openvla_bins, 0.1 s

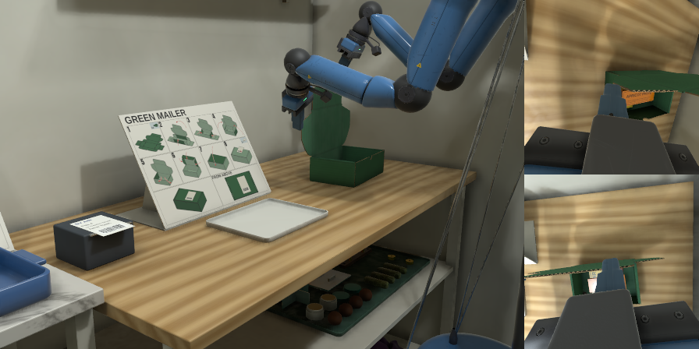R 257 -339 1822, -41 82 39, 51 -15 85, 0. L 108 -150 1621, 5 70 71, 59 -60 54, 0. Base. Camera 1255, 0 -97 -24

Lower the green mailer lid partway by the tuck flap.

128 134 130 128 129 128 0 128 128 128 128 128 128 0 128 128 128
